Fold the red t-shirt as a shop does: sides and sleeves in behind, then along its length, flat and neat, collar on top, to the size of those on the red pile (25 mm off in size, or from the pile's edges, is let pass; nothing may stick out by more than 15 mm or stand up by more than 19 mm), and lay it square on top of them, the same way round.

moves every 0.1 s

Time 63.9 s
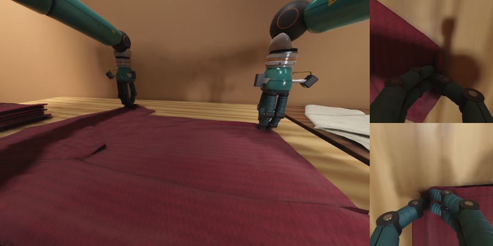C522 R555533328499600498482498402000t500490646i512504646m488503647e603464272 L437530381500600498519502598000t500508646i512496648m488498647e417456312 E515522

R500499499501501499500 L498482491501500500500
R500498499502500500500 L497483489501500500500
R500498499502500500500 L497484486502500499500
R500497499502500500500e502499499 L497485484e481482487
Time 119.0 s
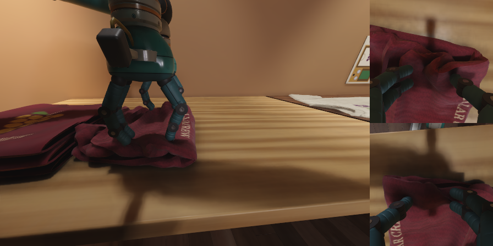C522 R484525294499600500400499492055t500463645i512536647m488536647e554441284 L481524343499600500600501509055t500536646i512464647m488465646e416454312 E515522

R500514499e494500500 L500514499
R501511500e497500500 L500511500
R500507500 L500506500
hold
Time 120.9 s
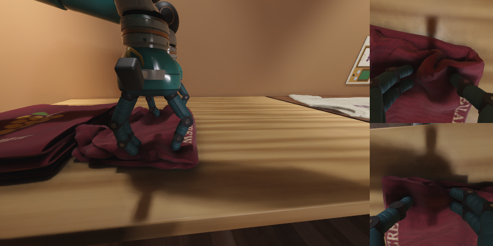C522 R486530294499600500400499492055t500463645i512536647m488536646e555441283 L485529343499600500600501508056t500537646i512464647m488465646e420457313 E515522

R500505500 L500507500
R500503500 L500504500t500499500
Rm500500501 L500502500
hold
hold
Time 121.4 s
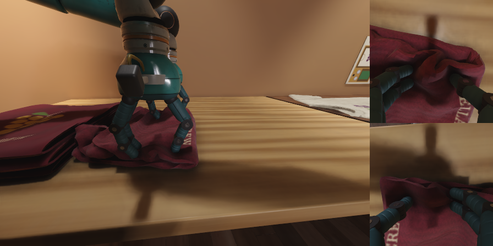C522 R486531294498600500400498492055t500463645i512536647m488535647e554442284 L485531343499600500600501508055t500537646i512464647m488465646e420458313 E515522

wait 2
Rt500504500i500496500m500496500 Lt500496500i500504500m500504500
Rt500505500i500495500m500495500 Lt500495500i500505500m500505500
Rm500495500 Lt500495500
Rt500505500i500495500m500494500 Lt500495500i500505500m500505500
Rt500505500i500495500m500494500 Lt500495500i500505500m500505500
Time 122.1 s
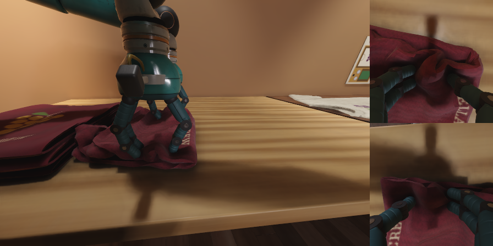C522 R486531294498600500400498492046t500468645i512531647m488531647e554442284 L485531343499600500600501508046t500532646i512469647m488469646e420458313 E515522

Rt500505500i500495500m500494500 Lt500495500i500505500m500505500
Rt500505500i500495500m500494500 Lt500495500i500505500m500505500
Rt500505500i500495500m500494500 Lt500495500i500505500m500505500
Rt500505500i500495500m500494500 Lt500495500i500505500m500505500
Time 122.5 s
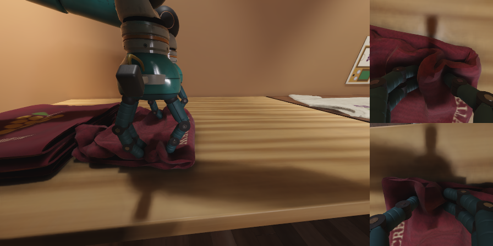C522 R486531294498600500400498492035t500473645i512526647m488525647e554442284 L485530343499600500600501508035t500527646i512475647m488475646e420458313 E515522

Rt500505500i500495500m500494500 Lt500494500i500505500m500505500
Rt500505500i500495500m500494500 Lt500494500i500505500m500505500
Rt500505500i500495500m500494500 Lt500494500i500505500m500505500
Rt500505500i500495500m500494499 Lt500494500i500505500m500505500
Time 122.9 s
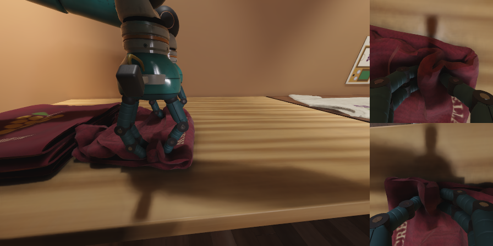C522 R486531294498600500400498492024t500478646i512521647m488519647e554442284 L485530343499600500600501509024t500521646i512480647m488480647e420458313 E515522

Rt500505500i500495500m500493499 Lt500494500i500505500m500505500
Rt500506500i500495500m500493500 Lt500493499i500506500m500505500
Rt500506500i500494500m500494500 Lt500493499i500506500m500505500
Rt500506500i500494500m500494500 Lt500493499i500506499m500505500
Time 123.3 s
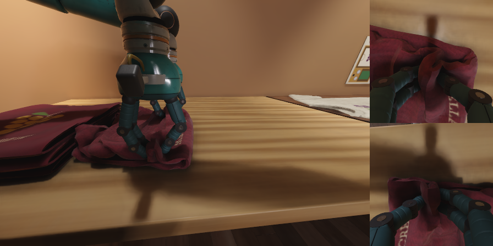C522 R486531294498600500400498492014t500483646i512516647m488513647e554442284 L485530343499600500600501508015t500516646i512484647m488485647e420458313 E515522

Rt500507499i500494499m500493499 Li500507500m500506500
Rt500507499i500494499m500493499 Lt500498499i500507499m500506499
Rt500503499i500493499m500493499 Li500507499m500507499
Rm500492499 Lt500499499i500508499m500507499
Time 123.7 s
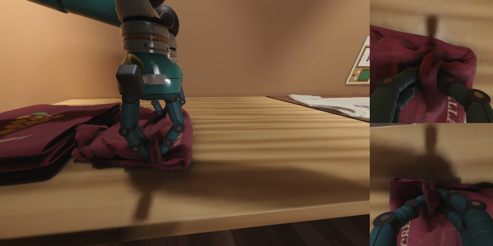C522 R486531294498600500400498492009t500485647i512512647m488510648e554442284 L485530343499600500600501509010t500515646i512489647m488489647e420458313 E515522

Ri500493500m500492499
Ri500493499m500491498 Lt500498499i500507499m500507499
Ri500493499m500495498 Li500508499m500507499
Ri500491498 Lt500498499i500508499m500507499
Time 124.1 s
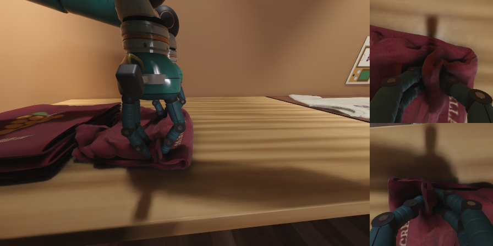C522 R486531294498600500400498492007t500483647i512508648m488506648e554442284 L485530343499600500600501509008t500517646i512493648m488492648e420458313 E515522

Rt500510496i500493497m500492496 Lm500508499
Rt500520491i500486493m500484493 Lt500491497i500507496m500507497
Rt500529485i500479488m500477488 Lt500480492i500515492m500514493
Rt500531483i500478487m500476487 Lt500470485i500522487m500521487
Lt500469484i500523487m500522487
Ri500479488
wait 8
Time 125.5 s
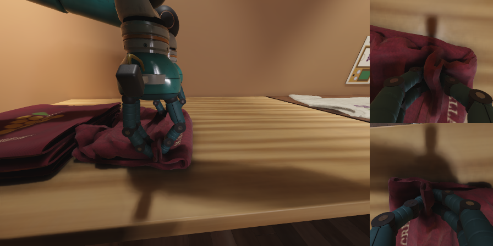C522 R486531294498600500400498492004t500484646i512505647m488504647e554442284 L485530343499600500600501509004t500517646i512496647m488496647e420458313 E515522

R501495500 L500496501
R502490500 L501490501
R503486500 L501486501
R503484500 L502484501
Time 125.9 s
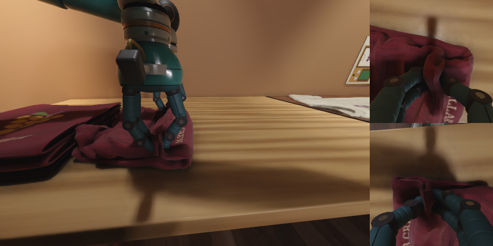C522 R487527294498600500400498492004t500484646i512505647m488504647e556440283 L486527343499600500600501509004t500517646i512496647m488496647e420456313 E515522

R504482500500500499500 L502482501500500499500
R504481500 L502481502
R504479500 L503479502
R505477500500500499500 L503477502
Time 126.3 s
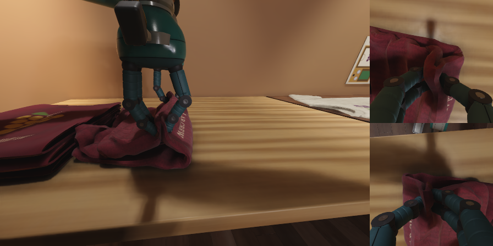C522 R488519294499600500400499492004t500484646i512505647m488504647e558435281 L487518344500600500600500509004t500516646i512496647m488496647e420453313 E515522

R506476500 L504477502
R506476500 L504476502
R506475501 L504475502
R506474501 L505475503e505486499
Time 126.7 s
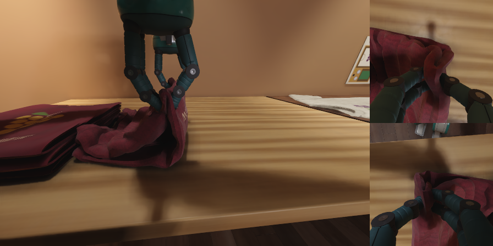C522 R491508294500600500400500492004t500484646i512505647m488504647e562430279 L488508345500600500600500508004t500516646i512496647m488496647e422449312 E515522

R507474501 L505475503
R507475502 L505475503
R507475502 L505475504
R507476502 L505476504
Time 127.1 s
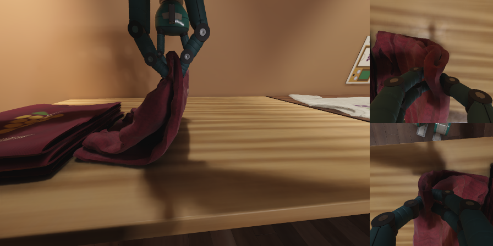C522 R494497295500600500400500492004t500484646i512505647m488504647e565425276 L491496346500600500600500509004t500516646i512496647m488496647e425443312 E515522

R507476502 L506477503
R507477502 L506478503
R507479502 L505480504
R506481502 L505481504
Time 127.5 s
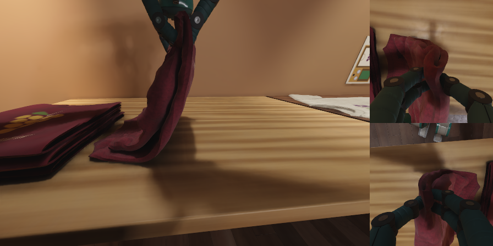C522 R497487296500600500400500492004t500484646i512505647m488504647e568421273 L493487348500600500600500509004t500516646i512496647m488496647e429440312 E515522

R505482502 L505483503
R505484502 L504484503
R505486501 L503486503
R504488501 L503489503
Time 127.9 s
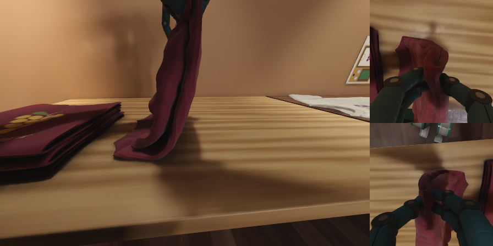C522 R499480297500600500400500492004t500484646i512505647m488504647e570418271 L495480349500600500600500508004t500516646i512496647m488496647e433437311 E515522

R502493501 L502493502
hold
L500500500
hold
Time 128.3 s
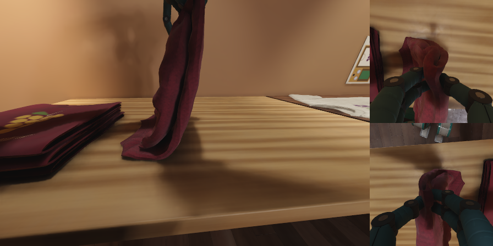C522 R500478297500600500400500492004t500484646i512505647m488504647e570418271 L495478349500600500600500509004t500516646i512496647m488496647e434436311 E515522

R500500499
hold
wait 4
R500494500 L500494500500500499500
R500488500 L500488500
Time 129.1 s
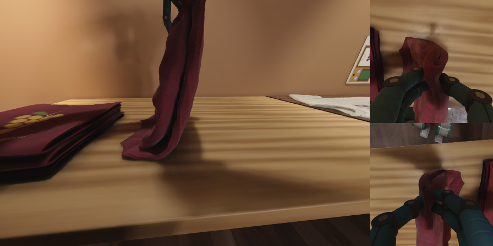C522 R500476297500600500400500492004t500484646i512505647m488504647e570417271 L495476349500600500600500509004t500516646i512496647m488496647e434436311 E515522

R500484500500500499500 L500484500501500499500
R500484500500499498500 L500484500501500499500
R500483500 L499482500500499499500
R501482500500500499500 L499482501500499498500
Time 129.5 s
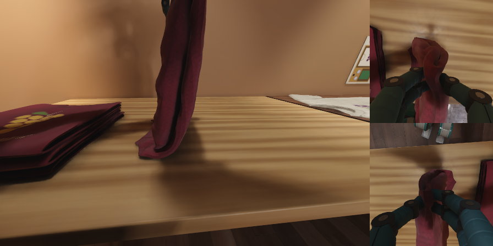C522 R500469297502600500400502491004t500484646i512505647m488504647e568415269 L495469349502600500600498509004t500517646i512496647m488496647e435433310 E515522

R501481500500500498500 L500482501
R500481500500499498500 L499481500500499499500
R500481500500499498500 L499481500500499498500
R501481500500499498500 L498481501500499498500
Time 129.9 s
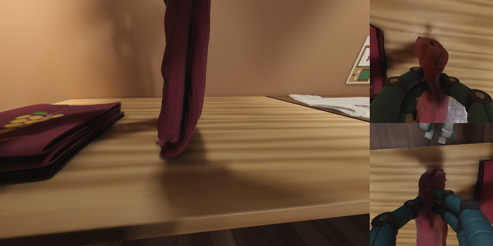C522 R500461298505600500401505490004t500484646i512505647m488504647e566412267 L495461349505600500599495511004t500517646i512496647m488496647e436430309 E515522

R501482500500498497500 L498481501500499498500e501489494
R501482500501498497500 L499482501501499497500e500485493
R501482500501498497500 L498482501501498497500e499487493
R502483501500498497500 L498483500500498497500e500490495
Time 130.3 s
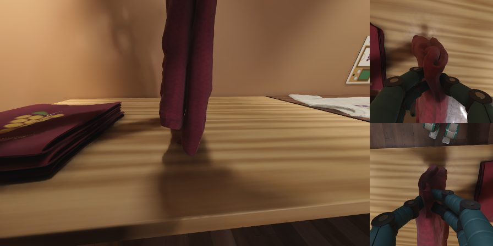C522 R501453298509600501401509487004t500484646i512505647m488504647e563409266 L494453350509600501599491513004t500517646i512496647m488496647e436425306 E515522

R502484502500498497500 L498485501500497497500
R503485502501497497500 L498485501501497496500
R505486502501496496500 L497486502501496496500
R508486502501494495500 L497485502501494496500
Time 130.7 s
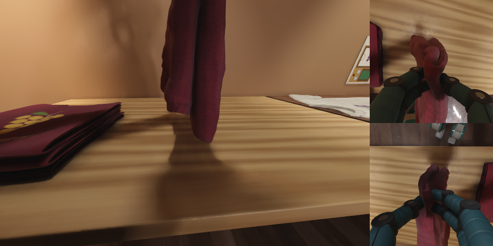C522 R503447299514599503403515482004t500484646i512505646m488504647e560407264 L493447350514599503597485518004t500517646i512496647m488496647e435422305 E515522

R510486504501493495500 L497486502501493495500
R513487505501492495500 L497486502502491494500
R514488507502490494500 L497487502502490494500
R516488507502489494500 L498488502502490495500
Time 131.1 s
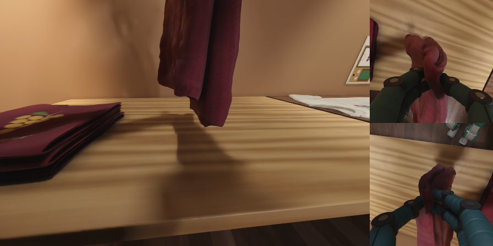C522 R509441302521597507408523469004t500484646i512505646m488504647e559406263 L492441351522597508592477530004t500517646i512496647m488496646e432421303 E515522

R518488508502489494500 L498489502502489494500
R519489509502489494500 L498489501502488494500
R518491510503488494500 L499490501503488494500
R518492510503488494500 L499491501503488495500
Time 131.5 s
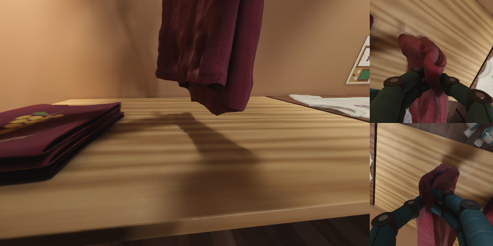C522 R517436306528595515417532455003t500484646i512505646m488504647e562405261 L492436352528595516583468545003t500517646i512496647m488496646e428420302 E515522

R518493510503489494500 L500493500503489495500
R517494510504490495500 L500494500503489495500
R516496510504490495500 L501495500503489495500
R516496510503490495500 L501496500503490495500
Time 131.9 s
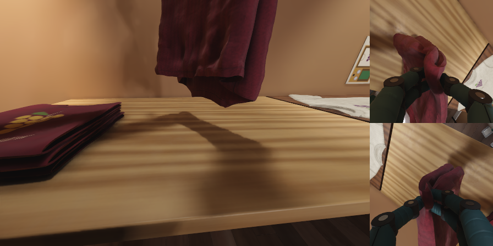C522 R524434311532592525427540444003t500484646i512505646m488504647e566404260 L492434352532592525572460556003t500517646i512496647m488496646e423419300 E515522

R516496510503490496500 L502496500503491496500
R516496511503490496500 L502496500504490496500
R517497511504491496500 L503496499504490496500
R516497511504491496500 L504497499503491496500
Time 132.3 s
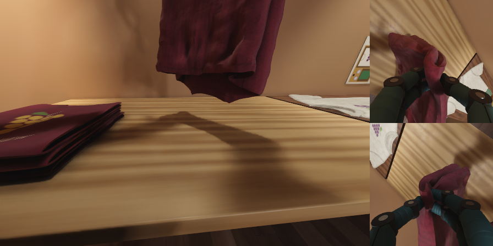C522 R531432316533588534439547437003t500484646i512505646m488504647e572405259 L493432352533588534561453564003t500517646i512496647m488496646e420418299 E515522

R516497511504491497500 L504497500503491497500
R516498512503491497500 L504497500504491497500
R516498512503491497500 L505497499504491497500
R515497512504491497500 L505498499503491497500
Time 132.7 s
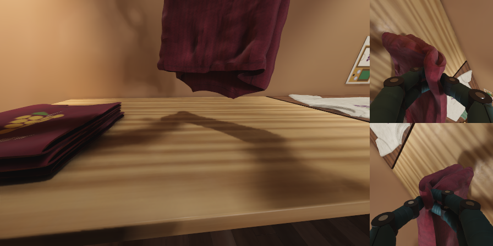C522 R538431322531585543450553431003t500484646i512505646m488504647e578406258 L495431352531585543550447568003t500517646i512496647m488496646e419417298 E515522

R515497511504492497500 L506498499503491498500
R515498511504492498500 L507498499504492498500
R515499511504492498500 L507498499504492498500
R514499511503492498500 L506498499503492498500
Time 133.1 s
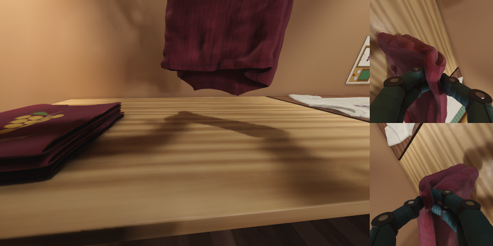C522 R544430327528581551461558429003t500484646i512505646m488504647e585408257 L498430352528581551539442571003t500517646i512496647m488496646e420416297 E515522

R513499511503493498500 L506499499503492498500
R513499511503493498500e512503494 L506499499503493498500
R513499510503493498500 L506499500503493499500
R512499509503493499500 L507499499503493499500
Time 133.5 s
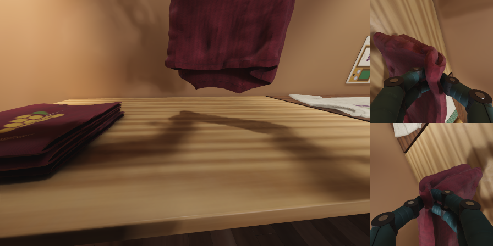C522 R549429332524578557470562427003t500484646i512505646m488504647e590409255 L501429352524578557530438572003t500517646i512496647m488496646e423414297 E515522

R512499509503494499500 L507499499503494499500
R511499509503495499500 L506500499503494499500
R510499509503495499500 L505500500503494499500
R509500509503495499500 L505500500502495499500
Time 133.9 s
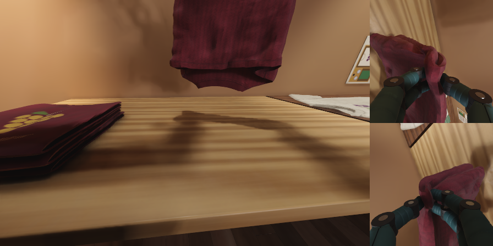C522 R554429336520576562477565428003t500484646i512505646m488504647e595412254 L504429352520575563523434572003t500517646i512496647m488497646e425413297 E515522

R509500508502495499500 L505500500502495499500
R508500506502496499500 L505500499502496499500
R505500504 L503499499501497500500
hold
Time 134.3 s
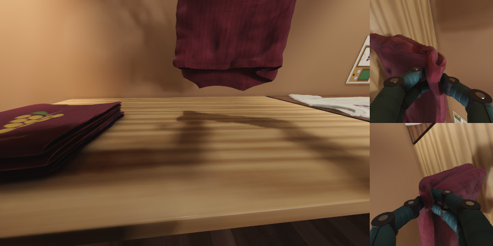C522 R556429338518574565481567428003t500484646i512505646m488504647e597413253 L506429352517574565519433572003t500517646i512496647m488497646e428412297 E515522

R500500500500500500500
hold
hold
E495493
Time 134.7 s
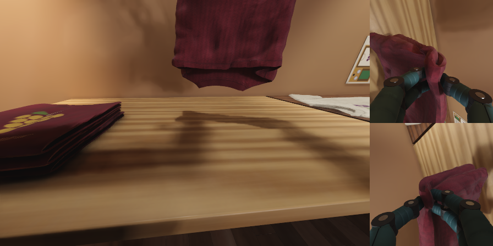C522 R556429339517574565481567428003t500484646i512505646m488504647e597413254 L505429352517574565519433572003t500517646i512496647m488497646e428412296 E515522

E481472
E462444
E448423
E447423
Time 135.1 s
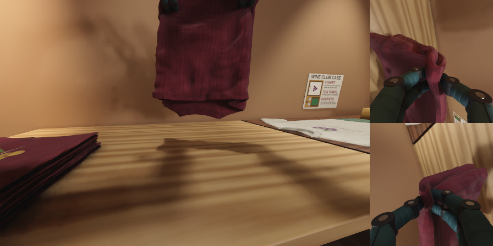C508 R537435346507574567492567426003t500484646i512505646m488504647e592420269 L485435351506574567507433574003t500517646i512496647m488497646e418418284 E506508

E462444
hold
hold
hold
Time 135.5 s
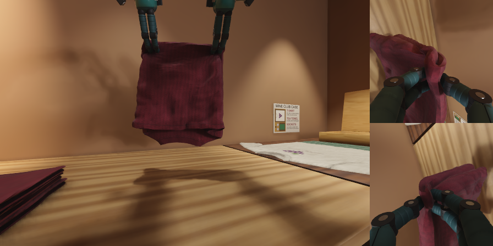C500 R525439350500574567500567426003t500484646i512505646m488504647e587423279 L472439350500574567500433574003t500517646i512496647m488497646e412422277 E500500

hold
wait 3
B500501501
B499505504
L499500500 B497510507
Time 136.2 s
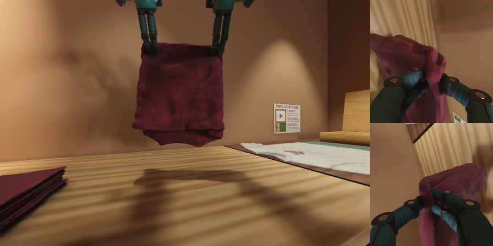C500 R525439350500574567500567426003t500484646i512505646m488504647e587423279 L472439350499574567500433574003t500517646i512496647m488497646e412422277 E500500

B496514510
B495518512
B494522515
B493525517
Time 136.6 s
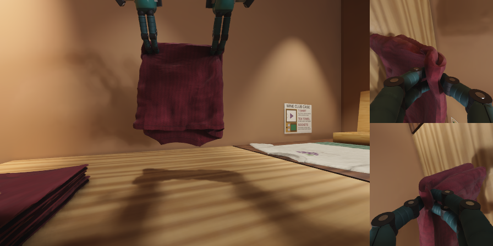C500 R524439350500574567500567426003t500484646i512505646m488504647e588423279 L472439350499574567500433574003t500517646i512496647m488497646e414422277 E500500

B492528520
B491531522
B490533523
B489535525
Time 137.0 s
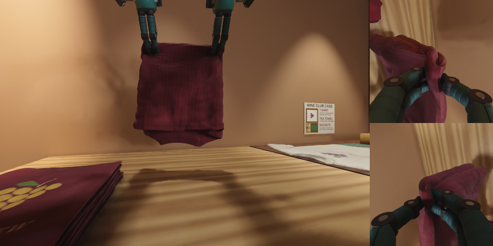C500 R524439350500574567500567426003t500484646i512505646m488504647e589423279 L472439350499574567500433574003t500517646i512496647m488497646e414422278 E500500

B489536526
B489537526
B489537526
B489537526
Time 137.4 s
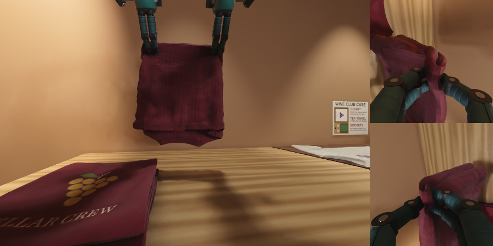C500 R524439350500574567500567426003t500484646i512505646m488504647e589423279 L472439350499574567500433574003t500517646i512496647m488497646e415422278 E500500

B489537526
B490536525
B490533524
B491531522
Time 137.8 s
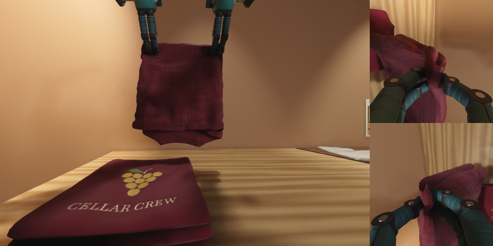C500 R524439350500574567500567426003t500484646i512505646m488504647e589423279 L472439350500574567500433574003t500517646i512496647m488497646e414422278 E500500

B492529520
B493526518
B493523517
B494519514
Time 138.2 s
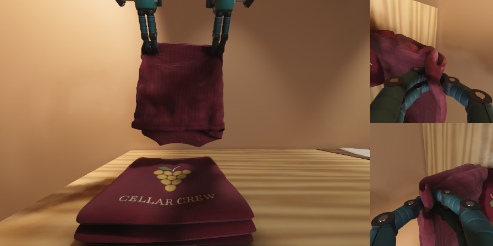C500 R524439350500574567500567426003t500484646i512505646m488504647e588423279 L472439350500574567500433574003t500516646i512496647m488497646e414422277 E500500

B496515511
B497511508
B498507505
R501500500
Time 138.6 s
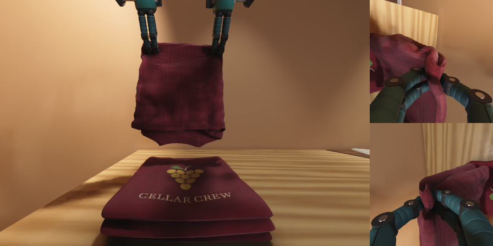C500 R524439350500574567500567426003t500484646i512505646m488504647e587423279 L472439350500574567500433574003t500516646i512496647m488497646e412422277 E500500

hold
hold
hold
hold
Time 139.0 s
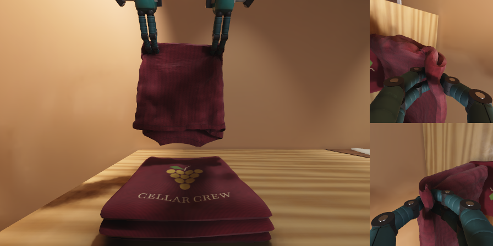C500 R524439350500574567500567426003t500484646i512505646m488504647e586423279 L472439350499574567500433574003t500516646i512496647m488497646e412422277 E500500

hold
hold
hold
R500500500 L500500500
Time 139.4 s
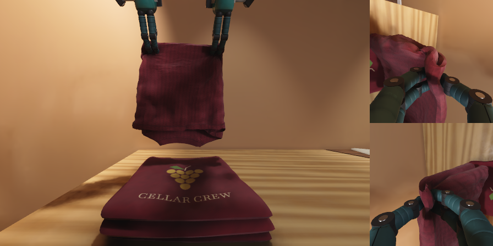C500 R524439350500574567500567426003t500484646i512505646m488504647e586423279 L472439350499574567500433574003t500516646i512496647m488497646e412422277 E500500

E500510
E500530
E500551
E500556
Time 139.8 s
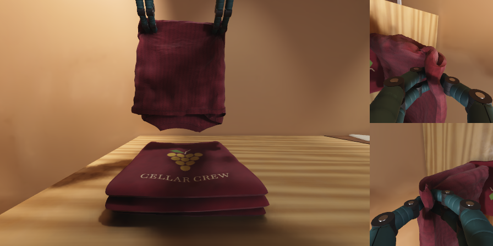C508 R524436349500574567500567426003t500484646i512505646m488504647e586420278 L472436349499574567500433574003t500516646i512496647m488497646e412418276 E500508

E500541
hold
hold
hold
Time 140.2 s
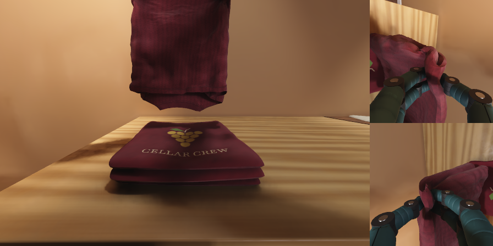C514 R524433349500574567500567426003t500484646i512505646m488504647e586417278 L472433349500574567500433574003t500516646i512496647m488497646e412416276 E500514

hold
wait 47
R501500504 L500500504501500500500
R502501507501499500500 L500501508
R502502510 L500502510501500500500
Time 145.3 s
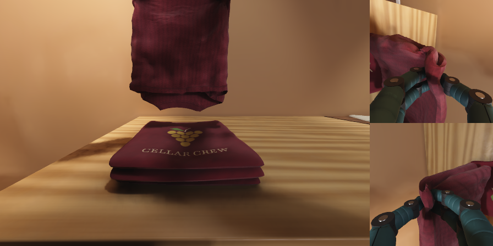C514 R525433351500574568500568426003t500484646i512505646m488504647e586418278 L472433351500574568500432574003t500516646i512496647m488497646e412416276 E500514

R502502511502500500500 L501502511502500500500
R501502511 L501502512503500500500
R502502512502500500500 L500502512
R502503514503500500500 L500503513502500500500
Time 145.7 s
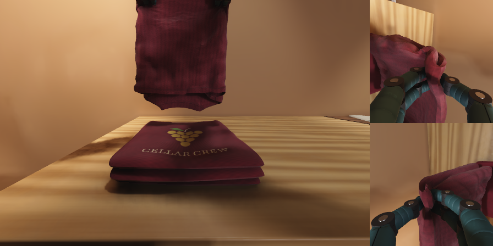C514 R525434356499572569500569428003t500484646i512505646m488504647e586419280 L473434356500572570500430572003t500516646i512496647m488497646e414417278 E500514

R502503514503500500500 L501503514503500500500
R501503514503500499500 L502503515503500499500
R502504515503500499500 L501504515503500499500
R502505516503501500500 L501505516503500500500
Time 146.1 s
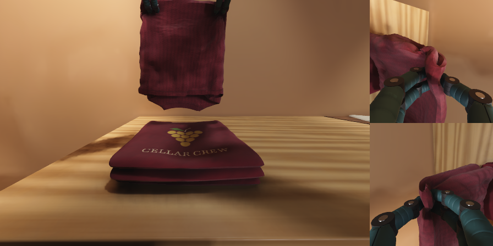C514 R526436363500569572501572431003t500484646i512505646m488504647e585421281 L473436363501569573500427569003t500517646i512496647m488497646e415419280 E500514

R502505516503501500500 L501505517503499500500
R502505517504500500500 L501505517504500500500
R502505517504500500500 L501505517504500500500
R502506517504500500500 L501505517504500500500
